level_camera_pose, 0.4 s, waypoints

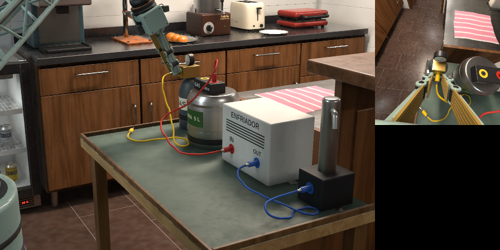R -57 408 2031, 39 90 19, 45 0 -90, 28. Camera 651, 0 30 95, 100 1 0
R486602758539590519545500410028

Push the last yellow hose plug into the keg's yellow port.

R479596754539590520545500410028
